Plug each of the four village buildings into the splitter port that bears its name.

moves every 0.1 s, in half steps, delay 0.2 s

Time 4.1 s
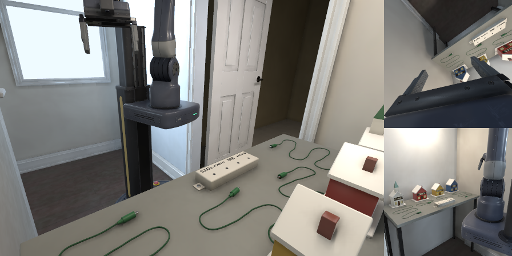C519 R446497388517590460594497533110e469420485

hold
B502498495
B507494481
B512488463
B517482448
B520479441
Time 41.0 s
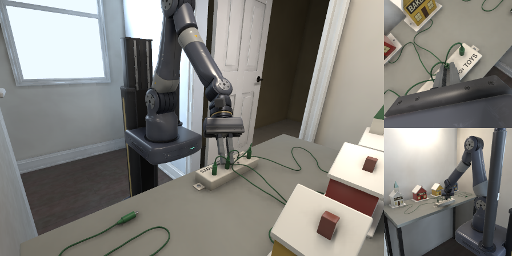C519 R526567367507575435401500489011e486455442

hold
R498498501
hold
hold
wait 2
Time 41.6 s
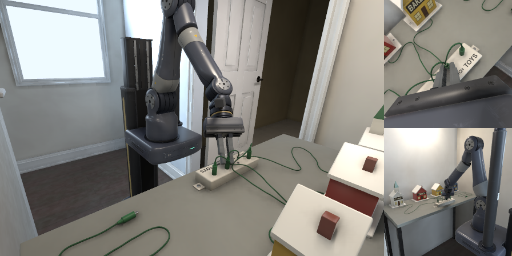C519 R526567367507576435401500489011e486455442

hold
hold
hold
R498500501500500500512
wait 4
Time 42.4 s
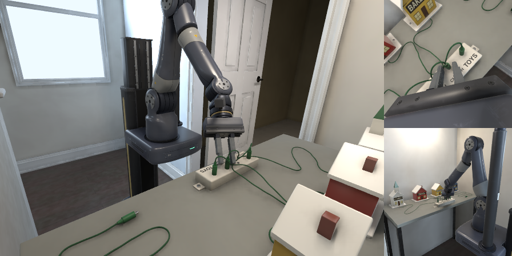C519 R526567367507576435401500489023e486455442

hold
R497490512499498498500
R495482526501498494500
R491472527508510474500
R489462519514524453500
R482458506517534444500
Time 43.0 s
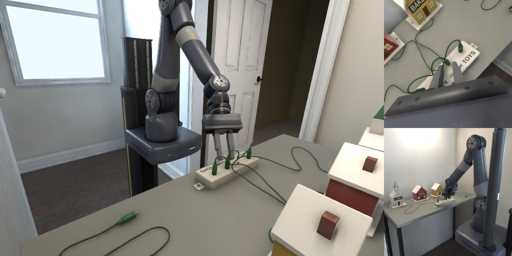C519 R525564371511576436401505489023e483454445

R475458491516542439500
R463460473513548442500
R451462457513552449500
R440470446515552461500
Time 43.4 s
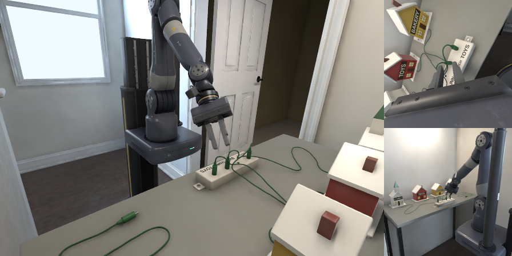C519 R521555371526575439413546519023e472451455

R434480438518550471500
R425490429524546479500
R417498423536540485500
R416508421546528487500
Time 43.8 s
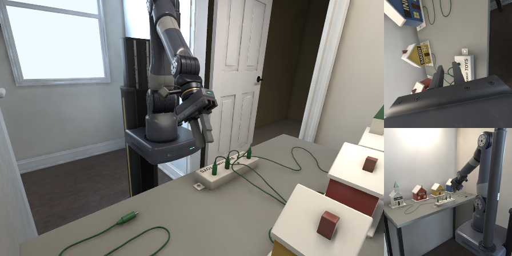C519 R507549359523575438442562554023e469451456

R418518424551514488500
R424524432555502485500
R435528442555490485500
R444528455550482483500
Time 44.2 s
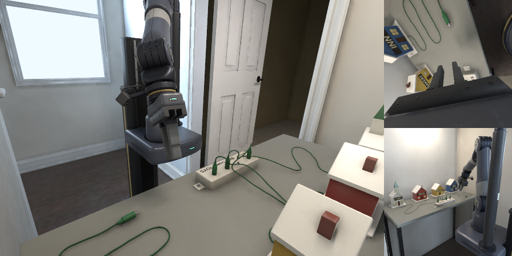C519 R489552342523591465459542581023e470454438

R452530461546476482500
R459530466544472481500
R466530473542468482500
R471532479538468483500
